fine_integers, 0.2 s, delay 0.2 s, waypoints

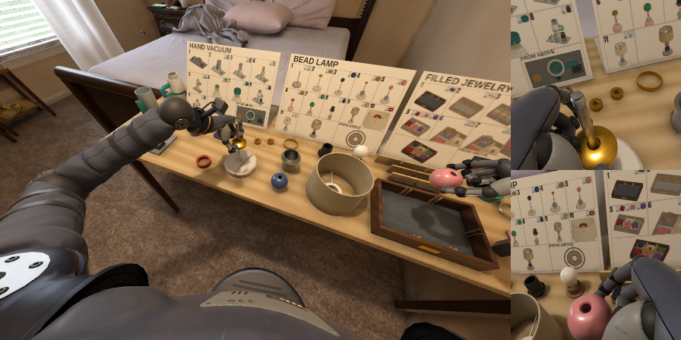R 411 -382 190, 25 70 -67, 94 -34 0, 30, tips 15 16 125, 15 77 125, 6 45 63, -10 43 56, -22 42 51. L 522 129 117, -4 -47 -88, -100 8 0, 27, tips 16 -18 107, 17 -76 108, 6 -45 64, -10 -42 58, -22 -41 52. Base. Camera 124 12 508, 60 10 -79, 16 -99 0
41061,-38220,19041,-20537,-14325,-9159,2999,1545,1567,12467,1454,7667,12538,611,4465,6278,-1016,4328,5576,-2192,4168,5117,52248,12942,11659,18592,-20246,4633,2724,1637,-1790,10686,1654,-7553,10792,600,-4476,6430,-993,-4160,5788,-2151,-4115,5222,0,0,0

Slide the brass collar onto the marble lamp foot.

41123,-38176,19102,-20538,-14327,-9162,1553,1602,2929,12230,1606,6295,12339,611,4467,6270,-1029,4358,5551,-2123,4081,5201,52257,13020,5220,18521,-20321,4636,1190,1632,-2174,10585,1717,-7061,10666,601,-4484,6431,-953,-4028,5900,-2065,-4029,5266,-77,0,-3
